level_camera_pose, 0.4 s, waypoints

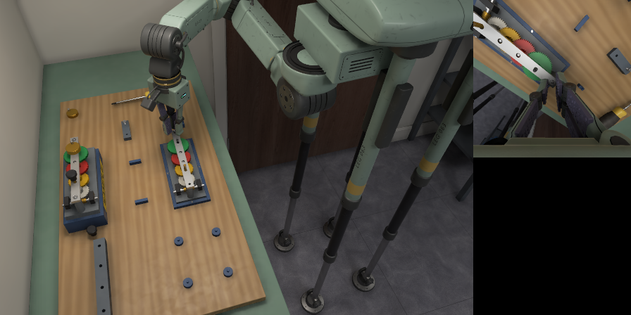R -154 696 730, 0 100 0, -84 0 54, 14. Base. Camera 791, 0 74 67, 100 -1 0
R462674433500600500416500554014 B500500500

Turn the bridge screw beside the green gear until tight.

R461674434500600500401500486014
